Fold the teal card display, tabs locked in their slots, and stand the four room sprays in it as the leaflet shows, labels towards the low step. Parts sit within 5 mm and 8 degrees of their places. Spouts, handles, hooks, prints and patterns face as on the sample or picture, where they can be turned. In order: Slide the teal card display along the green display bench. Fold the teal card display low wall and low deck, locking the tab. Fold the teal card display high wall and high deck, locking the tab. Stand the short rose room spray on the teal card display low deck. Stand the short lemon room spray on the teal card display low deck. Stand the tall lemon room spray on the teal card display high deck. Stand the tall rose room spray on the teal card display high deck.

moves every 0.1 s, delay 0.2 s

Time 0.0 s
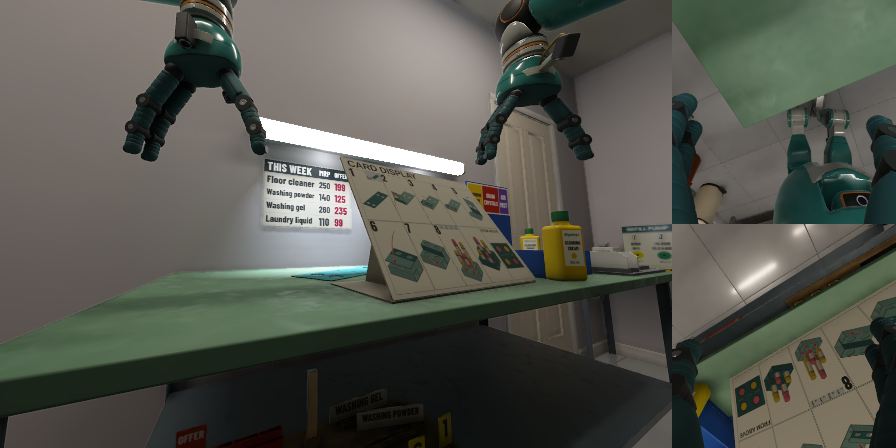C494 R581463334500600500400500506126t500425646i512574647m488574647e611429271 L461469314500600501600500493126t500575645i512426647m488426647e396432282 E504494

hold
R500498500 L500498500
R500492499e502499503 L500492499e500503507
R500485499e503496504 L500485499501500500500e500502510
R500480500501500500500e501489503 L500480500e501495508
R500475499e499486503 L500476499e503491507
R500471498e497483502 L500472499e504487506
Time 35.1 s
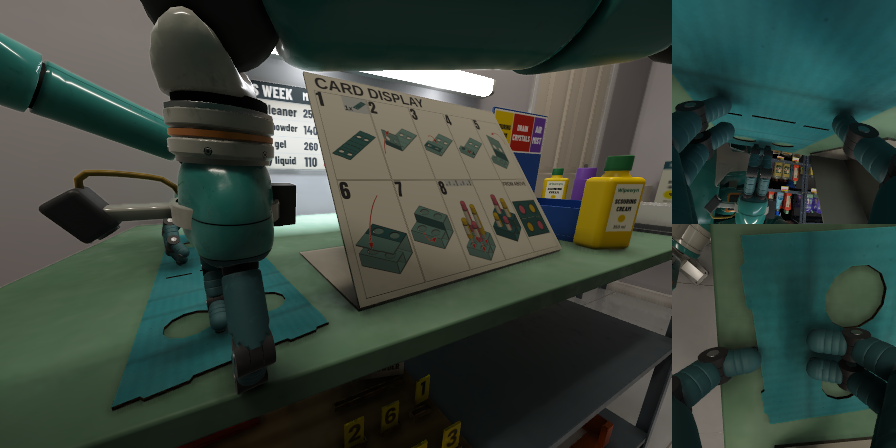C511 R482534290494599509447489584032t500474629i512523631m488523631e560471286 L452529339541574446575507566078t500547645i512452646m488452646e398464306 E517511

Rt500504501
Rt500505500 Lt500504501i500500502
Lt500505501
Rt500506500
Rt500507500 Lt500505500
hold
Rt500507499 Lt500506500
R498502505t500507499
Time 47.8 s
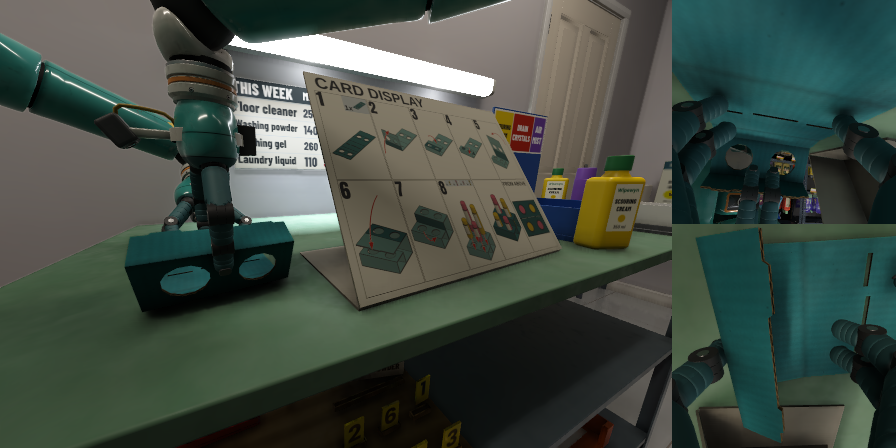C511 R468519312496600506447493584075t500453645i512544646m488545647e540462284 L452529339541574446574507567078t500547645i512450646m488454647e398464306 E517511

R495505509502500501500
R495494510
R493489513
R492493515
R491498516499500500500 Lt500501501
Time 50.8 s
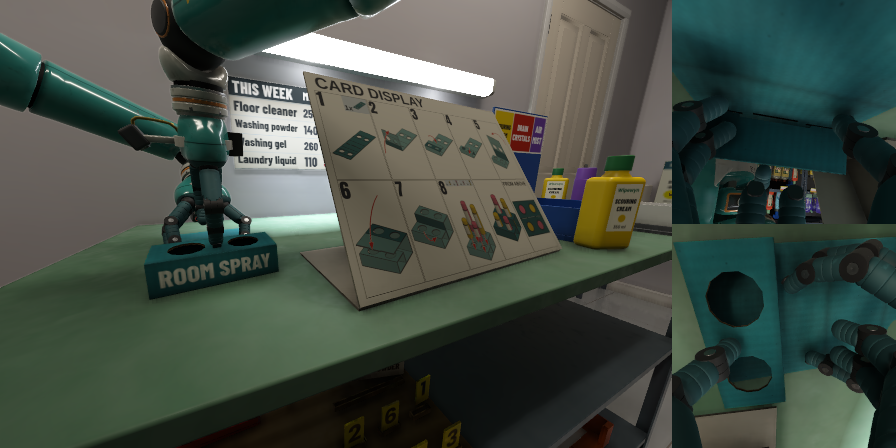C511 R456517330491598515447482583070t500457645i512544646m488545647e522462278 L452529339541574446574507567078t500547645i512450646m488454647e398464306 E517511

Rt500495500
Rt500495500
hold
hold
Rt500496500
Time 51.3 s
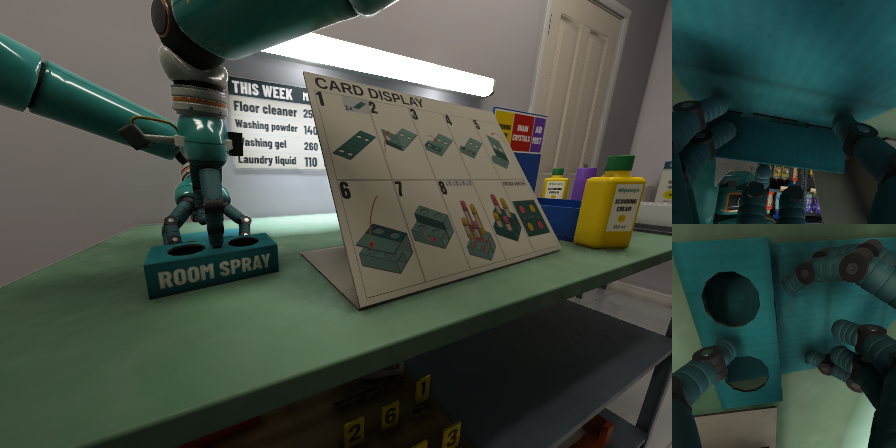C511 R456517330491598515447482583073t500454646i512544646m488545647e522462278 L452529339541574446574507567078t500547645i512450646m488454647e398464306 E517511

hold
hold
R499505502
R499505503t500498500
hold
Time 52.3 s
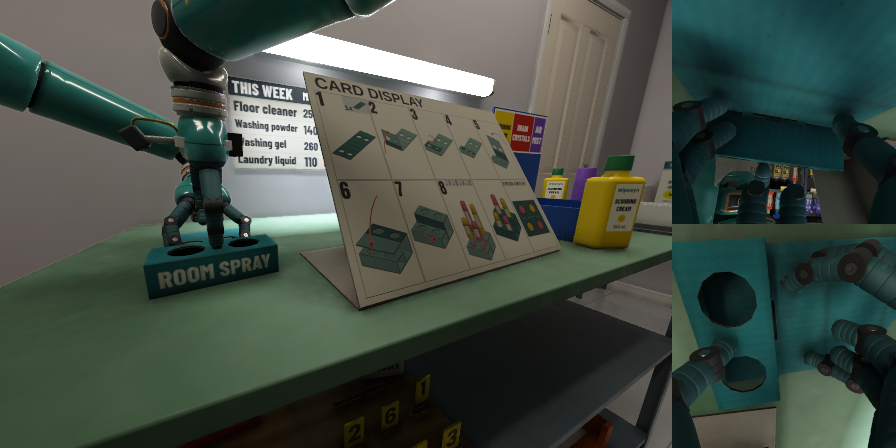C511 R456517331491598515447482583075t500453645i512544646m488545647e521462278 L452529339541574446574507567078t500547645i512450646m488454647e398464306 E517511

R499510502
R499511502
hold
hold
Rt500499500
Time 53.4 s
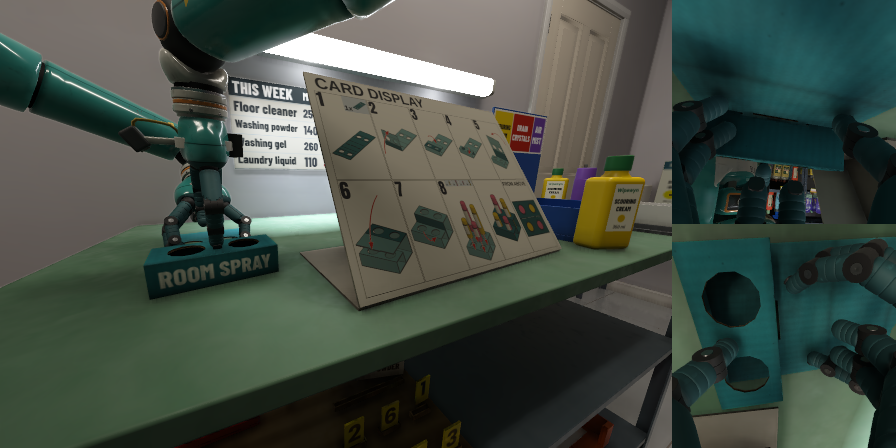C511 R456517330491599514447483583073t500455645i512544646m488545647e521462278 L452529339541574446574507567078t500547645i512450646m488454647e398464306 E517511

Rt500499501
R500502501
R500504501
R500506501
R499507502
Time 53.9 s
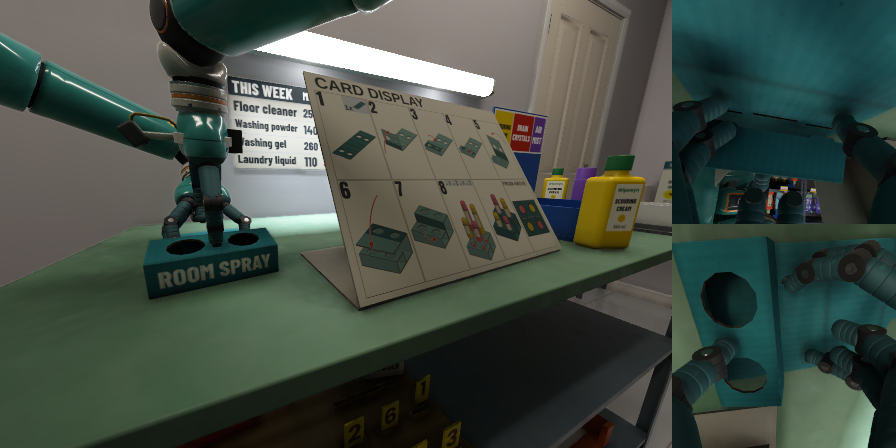C511 R456516330491598515447482583074t500454646i512544646m488545647e522462278 L452529339541574446574507567078t500547645i512450646m488454647e398464305 E517511

R499508502t500500499
hold
R500507501
hold
hold
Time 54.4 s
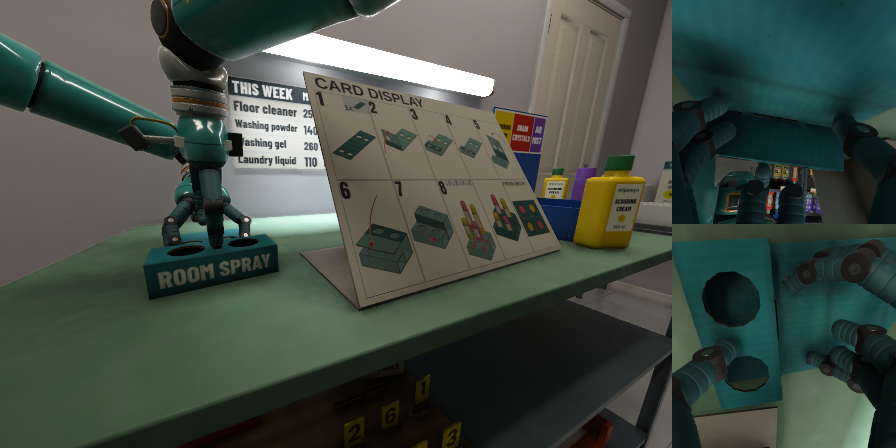C511 R456517330491598515447482583072t500455645i512544646m488545647e522462278 L452529339541574446574507567078t500547645i512450646m488454647e398464306 E517511

R499506502t500498501
hold
hold
R500502501t500497501
R500499501
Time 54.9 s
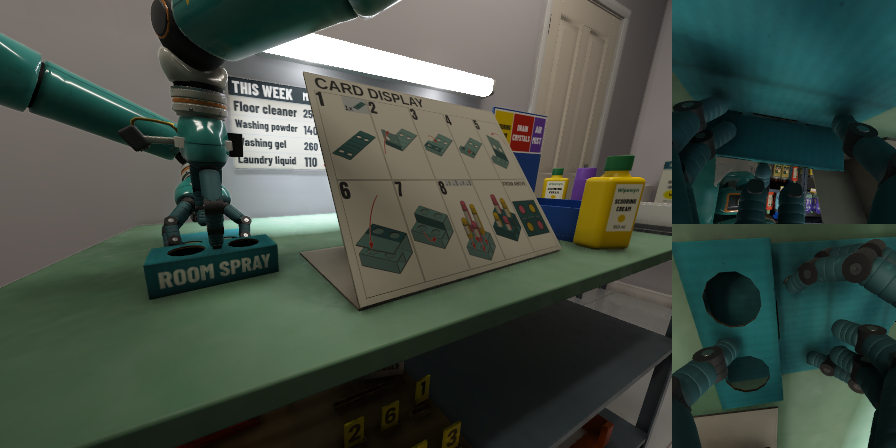C511 R456517330491598515447482583072t500456645i512544646m488545647e522462278 L452529339541574446574507567078t500547645i512450646m488454647e398464306 E517511

hold
R500502501
R500504501
R500506501
R499507502t500501500
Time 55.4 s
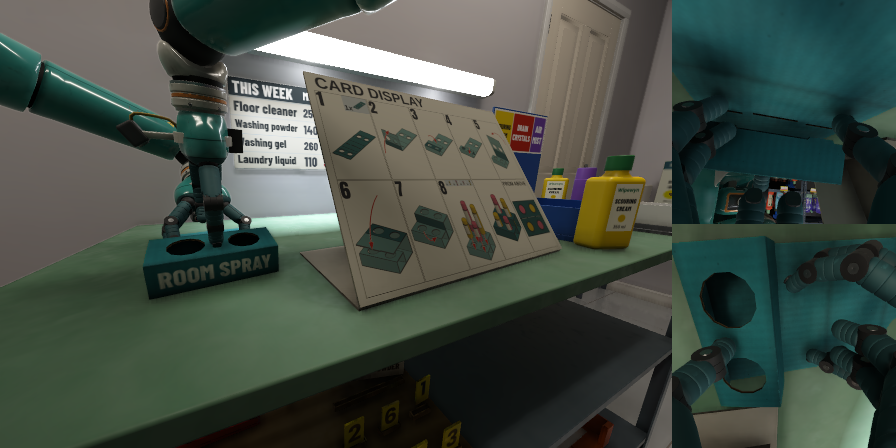C511 R456516330491598515447482583074t500453646i512544646m488545647e523462279 L452529339541574446574507567078t500547645i512450646m488454647e398464306 E517511

R499508502
R499508501
R500507501
hold
R499506502
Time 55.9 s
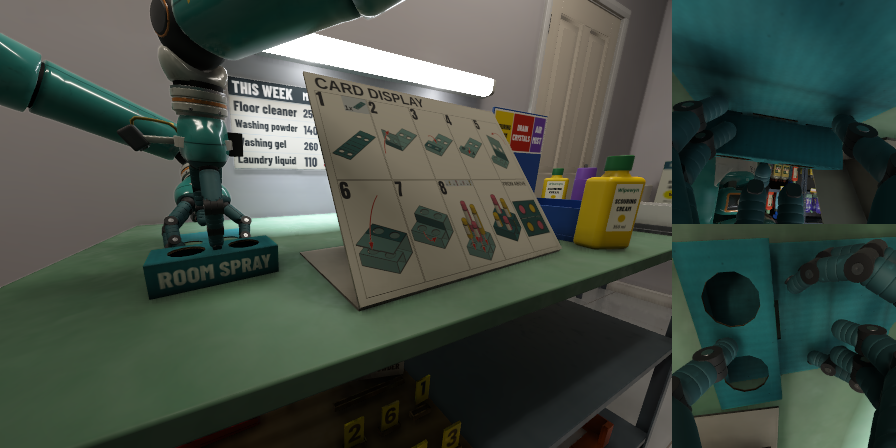C511 R456517330491598515447482583072t500455646i512544646m488545647e523462279 L452529339541574446574507567078t500547645i512450646m488454647e398464306 E517511

hold
hold
R499507502t500498500
R499509503
R498509504
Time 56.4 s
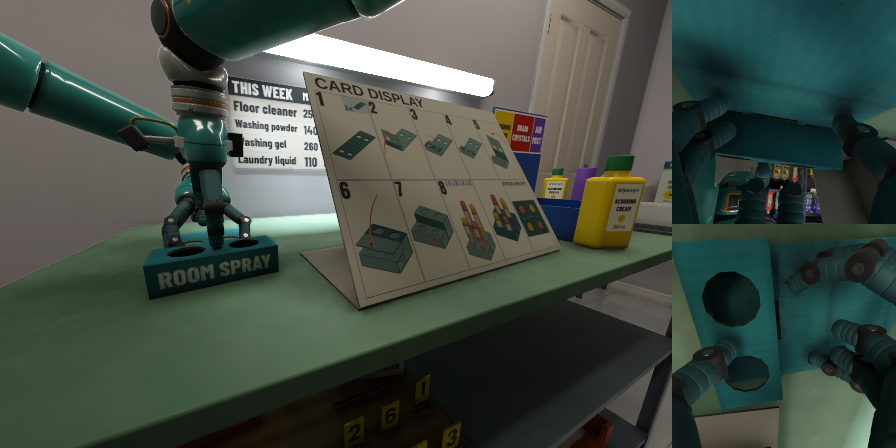C511 R456517330491598515447482583072t500455645i512544646m488545647e523462279 L452529339541574446574507567078t500547645i512450646m488454647e398464306 E517511

R497509505
R497509505
Rt500500501
hold
hold
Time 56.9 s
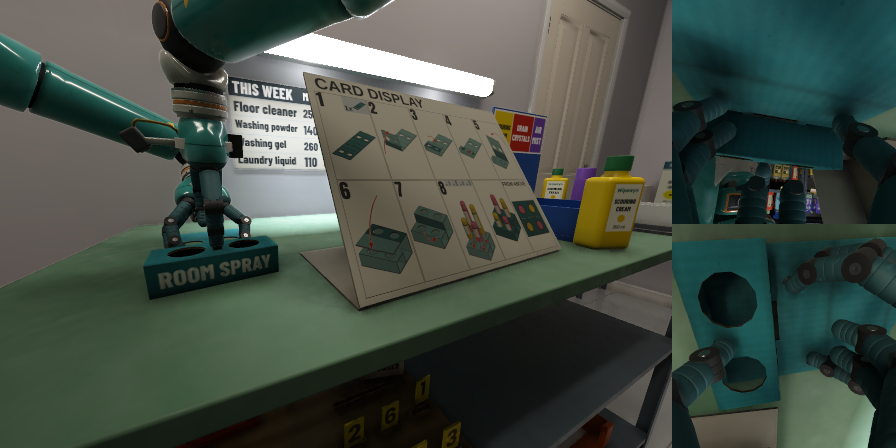C511 R456517330491599514447483583075t500453645i512544646m488545647e520463277 L452529340541574446574507567078t500547645i512450646m488454647e398464306 E517511

R498505503t500501502
R498501503t500502502
R498494503
R498488503
R499490502t500501499
Rt500500499
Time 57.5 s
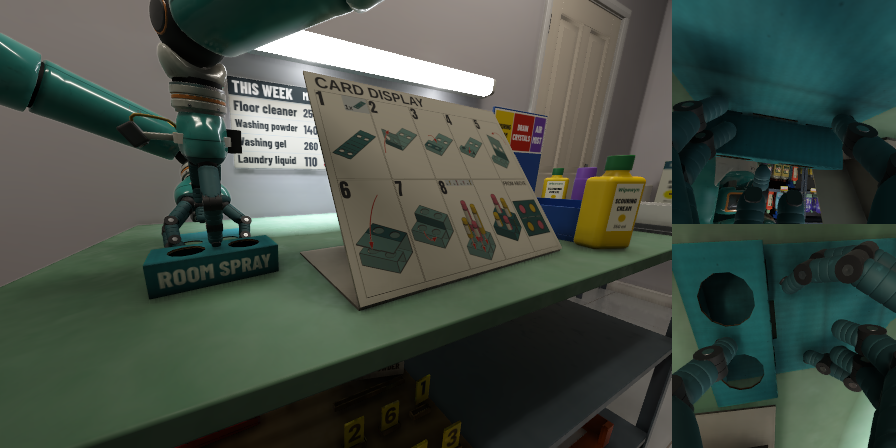C511 R456514331491598515447482583073t500454647i512544646m488545647e521461277 L452529339541574446574507567078t500547645i512450646m488454647e398464305 E517511

hold
hold
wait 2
R501502502
hold
hold
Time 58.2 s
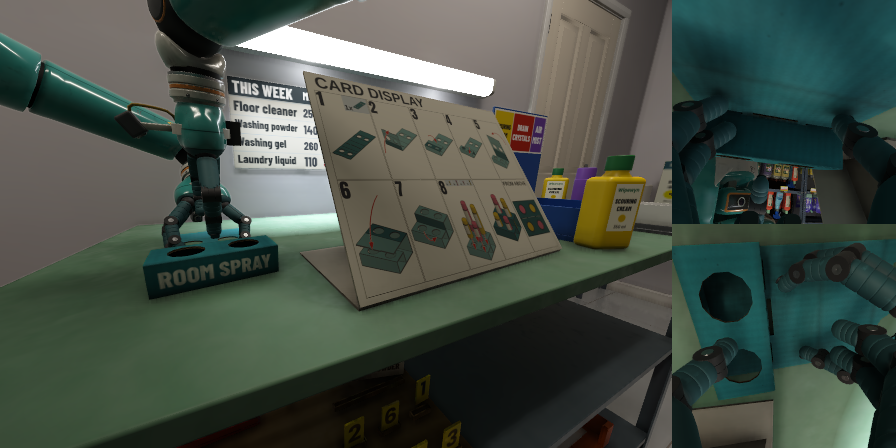C511 R456513331490598516447481583073t500454646i512544646m488545647e521460277 L452529339541574446574507567078t500547645i512450646m488454647e398464305 E517511

hold
R497497499t500505494i500494493m500495494 L499502499499500501500t500502500m500499500
R495493498 L500494499t500498499i500505500m500504498
R494489496500498499500t500505493i500495493m500495493 L499488499500500500500t500491492i500512491m500512487
R494487494502495497500t500503499i500500501m500499501 L497484498t500489489i500512489m500512486
R494486492504491495500t500508499i500496501m500495501 L492481495t500489487i500513486m500509488
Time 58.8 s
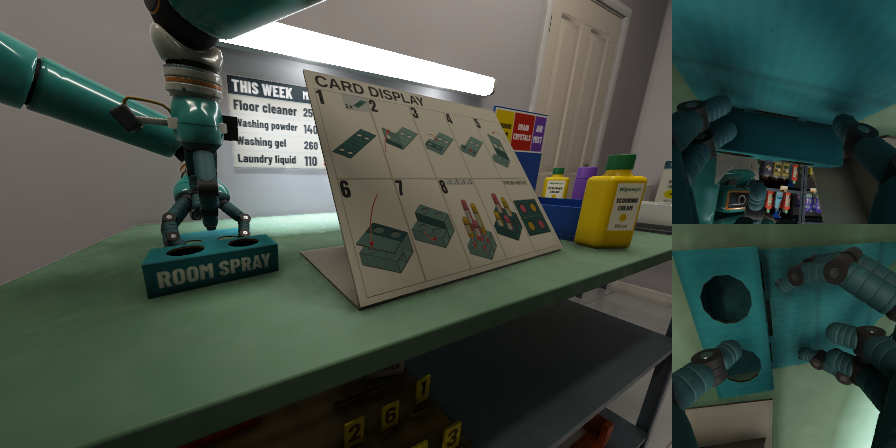C511 R454510330491598516446482582061t500460640i512538639m488539641e520458276 L452526339541574446574507567069t500544643i512456645m488460643e397463304 E517511

R494487492505488494500t500501499i500501500m500500499 L490480494t500496494i500504493m500503494
R495488492506486493500t500503501i500496498m500496498 L491483495500499500500t500500498i500503495m500502497
R497489492506485493500t500507500i500493497m500493497 L492487497t500502501i500501498
R499490493507485493500t500497500i500501499m500501498 L489483496501498501500t500500499
R500491493508485493500t500497499i500502500m500502500 L484476495502495502500t500497497i500499500
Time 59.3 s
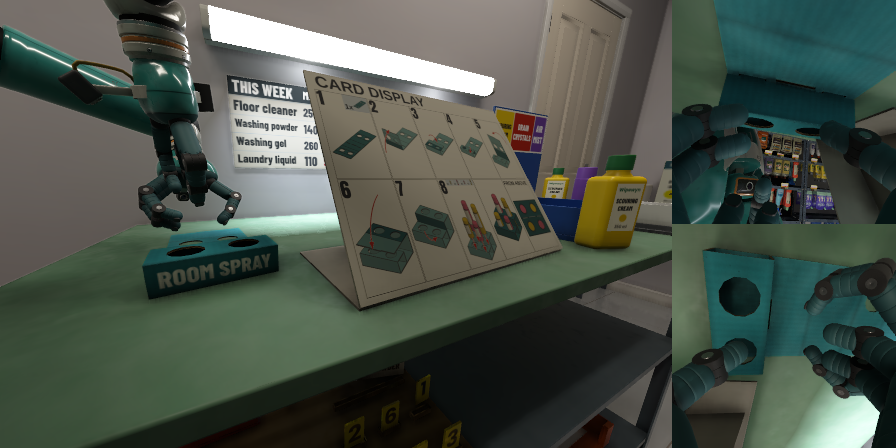C511 R452503326497597524427482566051t500466640i512534639m488534640e518453274 L447516337542574447574507567050t500535633i512468631m488469631e393459300 E517511

R501493491508485494500t500494498i500505500m500505499 L479472496503490504500t500493498i500505498m500505498
R502494492508485495500 L476471498504487506500t500499499i500501500m500500501
R503495493508485495500t500498499 L477475501505485507500t500497499i500503499m500502500
R504496493509485495500 L478480505504485507500t500501499i500498501m500498501
R505498492510485496500 L479485509504485507500
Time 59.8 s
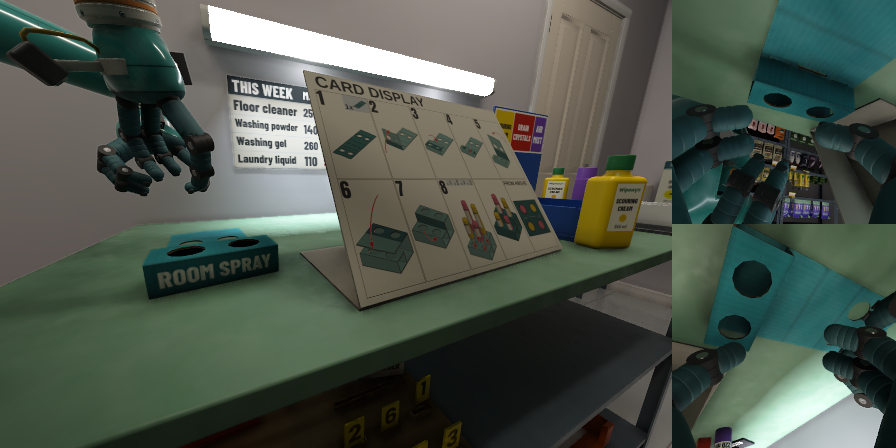C511 R453499322499592539410483540058t500462637i512537638m488537638e524447276 L436502336544581461559507581044t500531630i512471630m488471630e384451288 E517511

R505500493509485497500 L481490512504485508500
R506502493509485497500 L482495515503484508500i500499500m500499500
R507503494510485498500 L483499518503484508500
R508504495510485498500 L485503520502485509500
R508505495510485499500 L487505521502485509500
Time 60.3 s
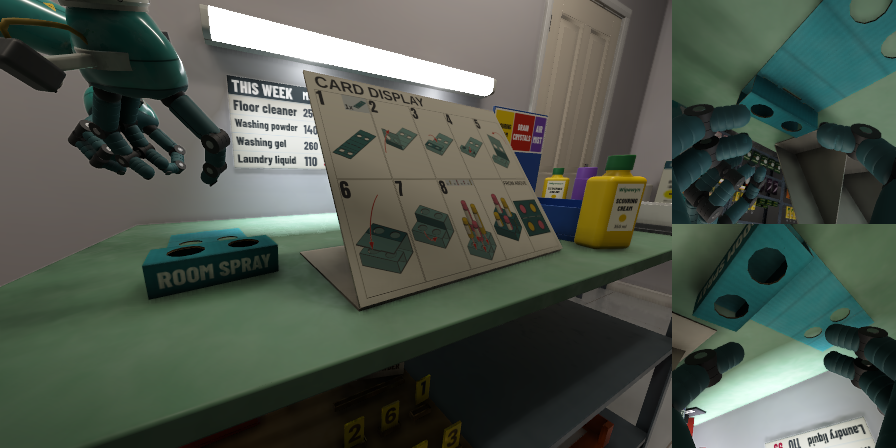C511 R456499318491583554402484509059t500461637i512538638m488538638e535443279 L426497343541589479531508595046t500532630i512469631m488469631e380449283 E517511

R508507496510485499500 L489509524502484509500
R508508497510485500500 L490511525501484509500e508499510
R509510498510485501500 L491514525500485509500e511499513
R509511498510485501500e522501503 L493515527500485509500
R508512499510486501500e518495500 L495517527500484509500
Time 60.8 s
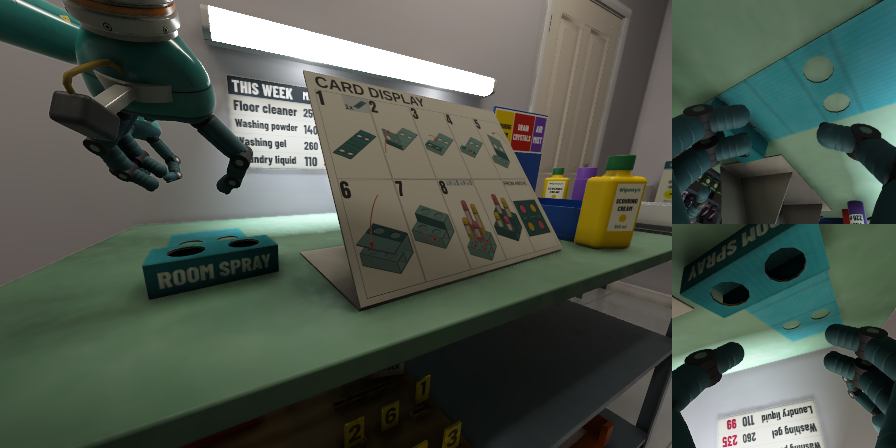C511 R460502316474572565404486477059t500461637i512538638m488538638e547443281 L419502356530595491501509600046t500532630i512469631m488469631e384449288 E517511

R506511499508487502500e515491498 L497518527500484509500
R504509499504492501500e508493498 L498520526499485509500
R502503500502497500500e499492497 L500519526498485508500
Re497492497 L502520525497484508500
Re497492497 L504519523497484509500
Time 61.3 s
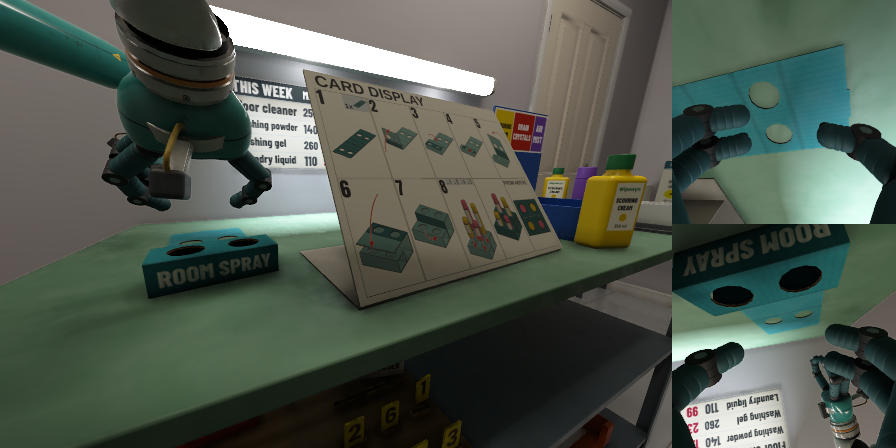C511 R462507316461563567410488459059t500461637i512538638m488538638e553439281 L417512371516599496470509595046t500532630i512469631m488469631e394452300 E517511

R500501501500500500500e496493497 L506516520498486508500
Re497493497 L507514517498488506500
R501501500 L504509511498493504500
R501501500500499500500 L502504505
R501504500e499498499 L500502502
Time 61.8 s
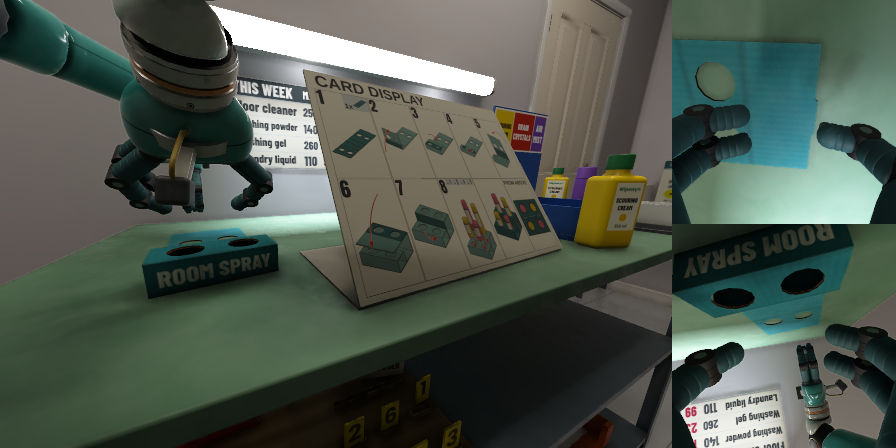C511 R463507316461563567410488458059t500461637i512538638m488538638e552436279 L420520381505600493448509585046t500532630i512469631m488469631e409457311 E517511

R502506500e497496498 L501502502501500500500
R503509501e496496498 L503503504
R504512501e498500500 L505505506500499500500
R503509501 L507507508
L508508508
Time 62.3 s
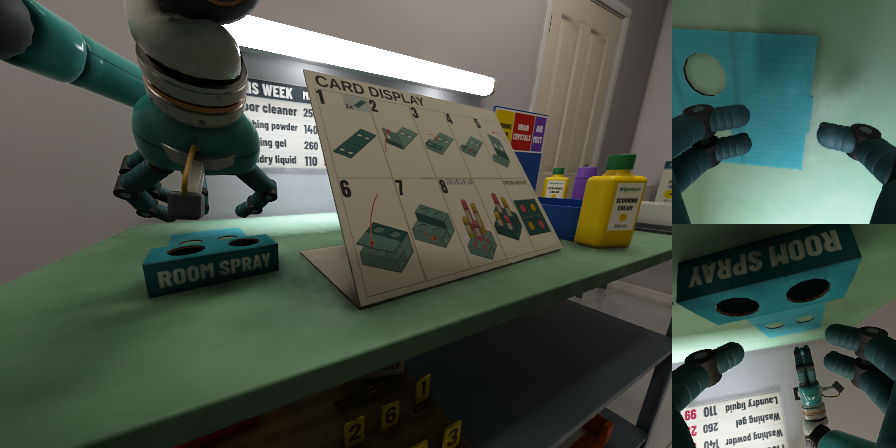C511 R464511317460563566410488458059t500461637i512538638m488538638e551435279 L421522383505600493447508584046t500532630i512469631m488469631e412459312 E517511

L505505505
hold
hold
hold
hold
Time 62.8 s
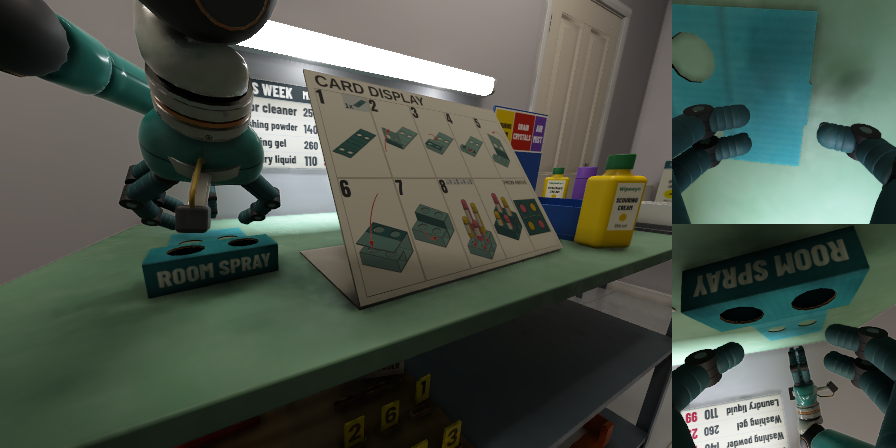C511 R464512317460563566410488458059t500461637i512538638m488538638e551435279 L423524385505600493447508584046t500532630i512469631m488469631e416461314 E517511

hold
R500499499
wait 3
R501505500 L500512501
R502511500501500501500 L499523501
R502516500 L500521501
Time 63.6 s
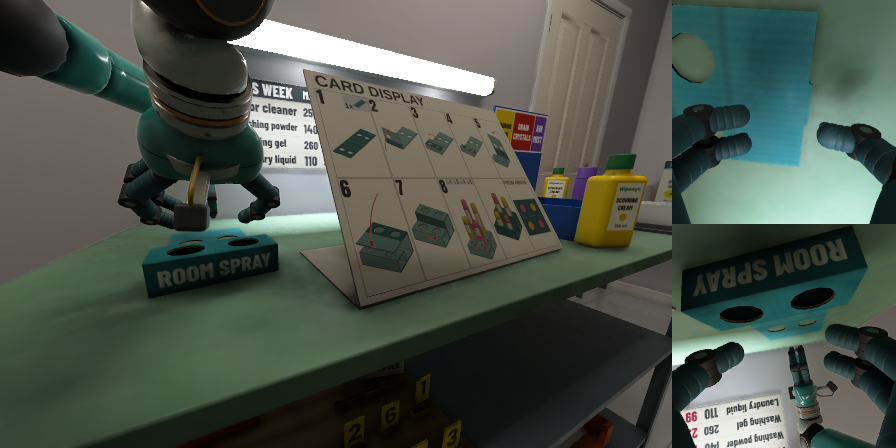C511 R464512317460563566410488458059t500461637i512538638m488538638e551435279 L423524385505600493447508584046t500532630i512469631m488469631e416462315 E517511

R501517500 L500512500
R501514500 L501507499500501500500
R501512500 L500506499
R500510500 L501504499
R500510500 L501502499
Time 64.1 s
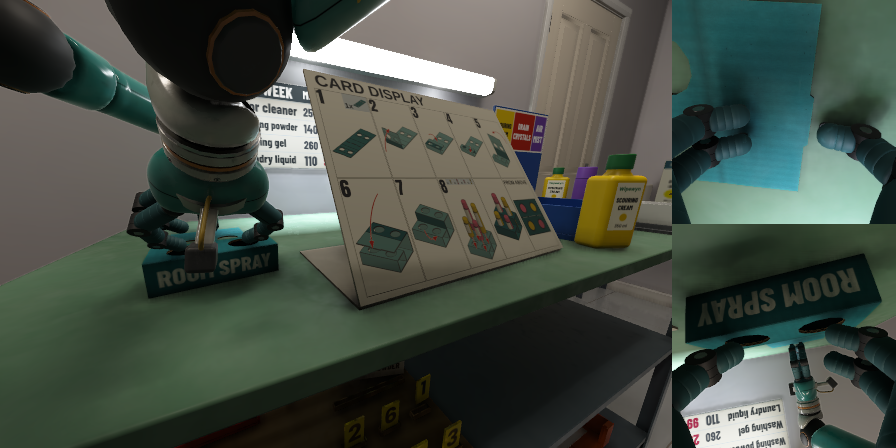C511 R465520317459562567410487457059t500462637i512538638m488538638e551442282 L423533385505600493448508585046t500532630i512469631m488469631e416466315 E517511

R499510499 L502501496
Rt500498501 L504501494
L503501496
hold
Rt500498502
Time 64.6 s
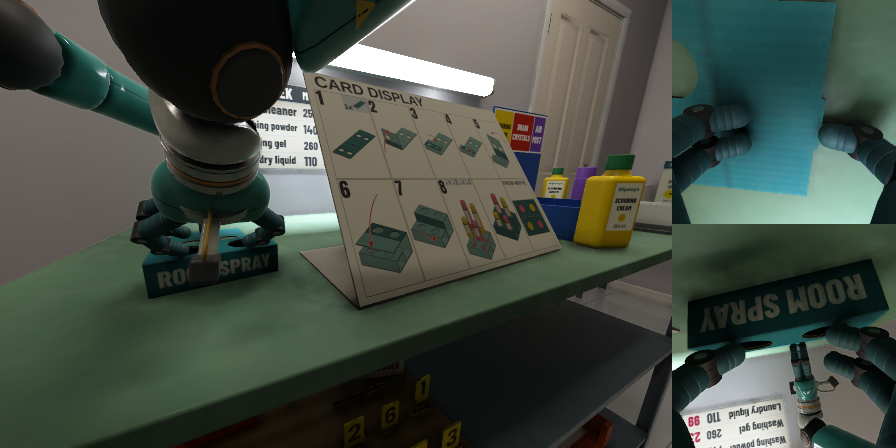C511 R465520317460561568410488458058t500462636i512538638m488538638e550442282 L424533384504600494448508585048t500535630i512469631m488469631e413464314 E517511

L501502499499500500500t500496500
Rt500497503i500500501
Lt500495499
Lt500494499
hold
Rt500496502 Lt500493499
L500502499
L500501499t500492499
L501497499
Rt500496503 L501491499t500492498
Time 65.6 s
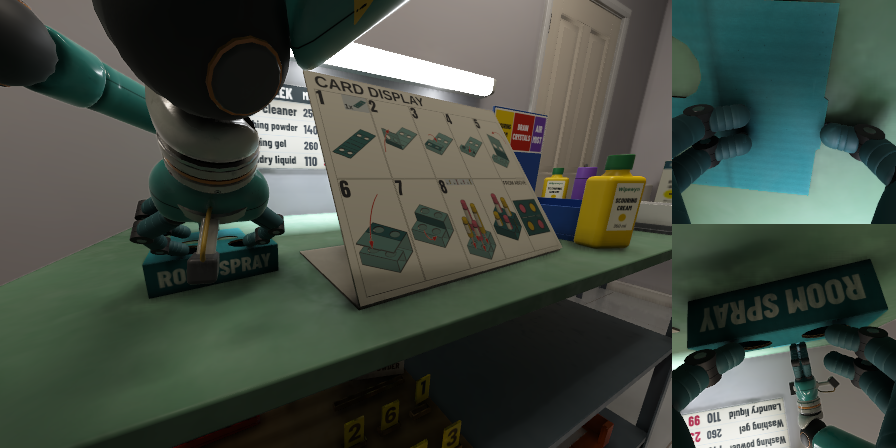C511 R465520317460561568410489458058t500462637i512537638m488538638e550442282 L424533383504600494447508585048t500534630i512469631m488469631e413464314 E517511

L502487499
Ri500501501 L502485498
L503482497t500492497
L504480496
Rt500496502 L505479495
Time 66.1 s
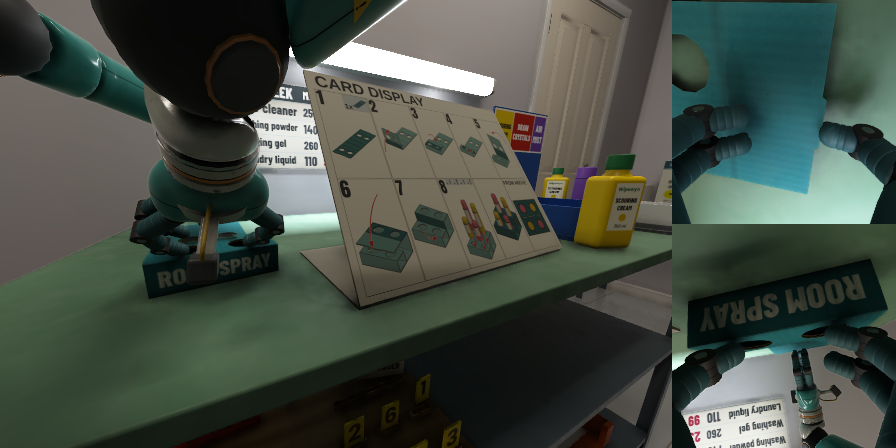C511 R465520317460561568410489458058t500462637i512537638m488538638e550442282 L424526383504600493447508585047t500533631i512469631m488469631e412460313 E517511

L506480494t500492497
L507481493t500492497
Rt500496501 L508481491
Ri500502501 L509483489
L510485487t500493499
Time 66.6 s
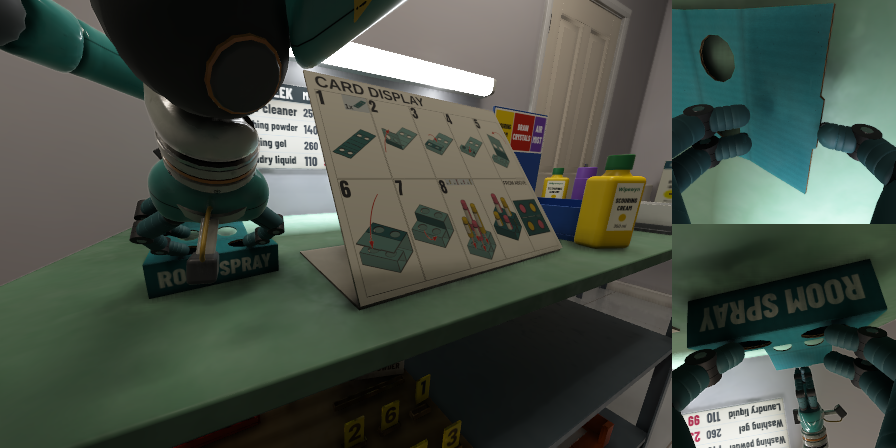C511 R465520317460561568410489458058t500462637i512537638m488538638e550442282 L426514380504600494447507585046t500532629i512469631m488469631e409454310 E517511

L511486485
L511487485
L511489485t500496500
Ri500503501 L512491484
L512492483t500497501
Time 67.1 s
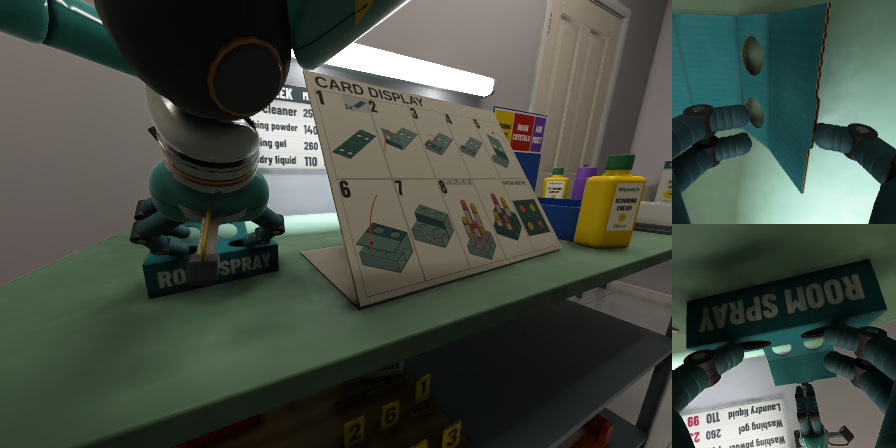C511 R465520317460561568410489457059t500461636i512537638m488538638e550442282 L431506373504600494447507585043t500529628i512469631m488469631e403449306 E517511

L512494483t500498502
R500510500t500497502 L512496483t500499502
L510498486t500501502
Ri500503501 L500503502t500502503
Ri500503501 L490507518
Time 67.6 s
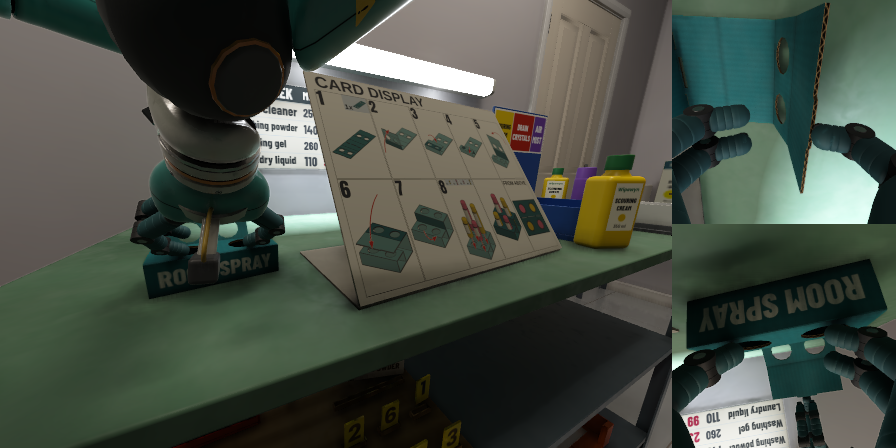C511 R465520317460561568410489457058t500462637i512537638m488538638e550442282 L436501364504600494447507585042t500528628i512469631m488469631e399446302 E517511

L487510523t500503503
Ri500503501 L488509521
L488507519t500502500
L488507518t500501499
Rt500496501 L490513516t500501498
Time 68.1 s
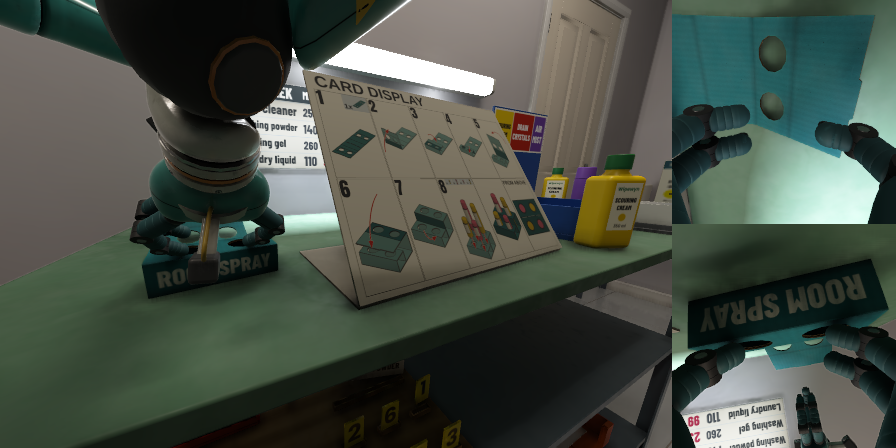C511 R465520317460561568410489457058t500462637i512538638m488538638e550442282 L431504373504600493448509585045t500531631i512469631m488469631e405449307 E517511

L492517514501500501500
L492520513
L492520513502500501500
L493520512
L493518511
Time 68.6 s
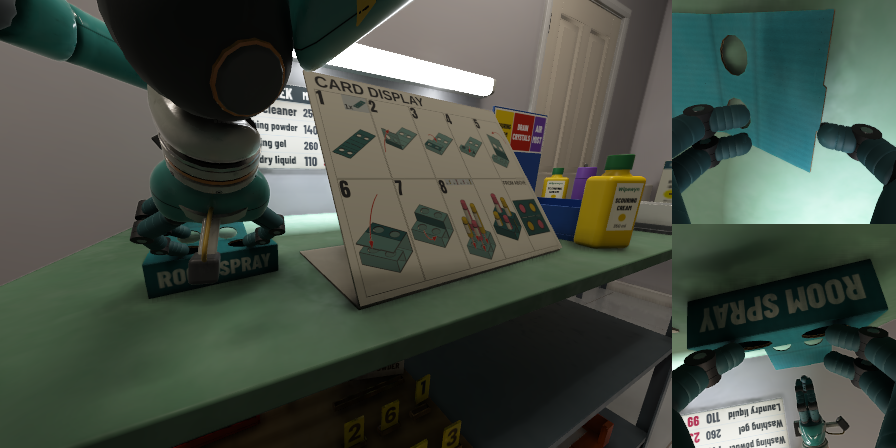C511 R465520317460561568410488457058t500462636i512538638m488538638e550442282 L426513381503600494448507585046t500532629i512469631m488469631e410454311 E517511

L495512508
hold
hold
hold
hold
hold
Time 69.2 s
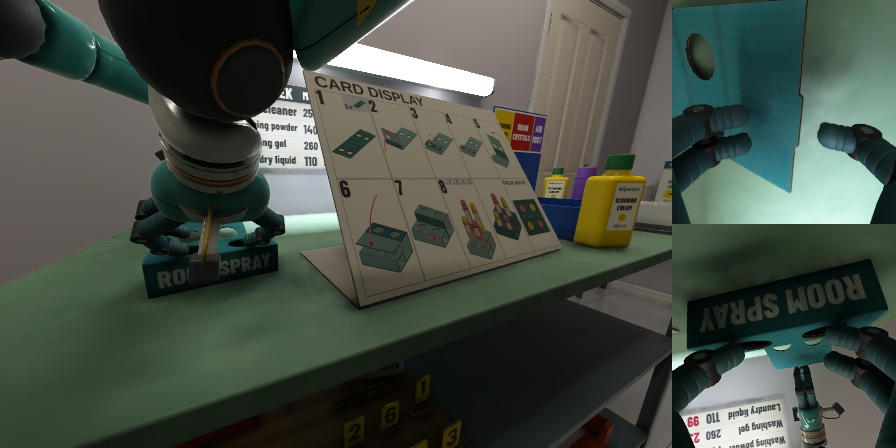C511 R465520317460561568410488457058t500462636i512538638m488538638e550442282 L424517384503600495448506585046t500532629i512469631m488469631e412457313 E517511

L500502502
Rt500497502
Ri500504502
L499501501
hold
Rt500496502 L499502501
L499509500
L499517500
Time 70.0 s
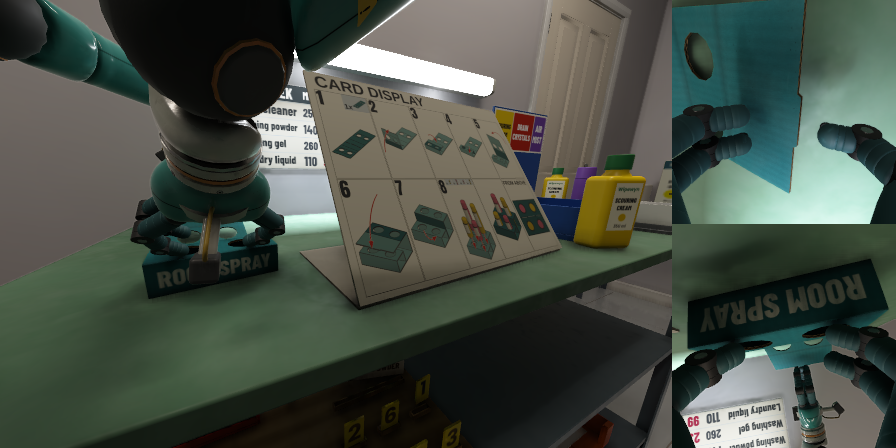C511 R465520317460561568410488457058t500462636i512538638m488538638e550442282 L424518384503600495448506585046t500532629i512469631m488469631e413458313 E517511

Ri500503501 L499521501499499500500
L500520501
L500512501499500499500
L500505500500500500500
L502502497505500503500e485488492
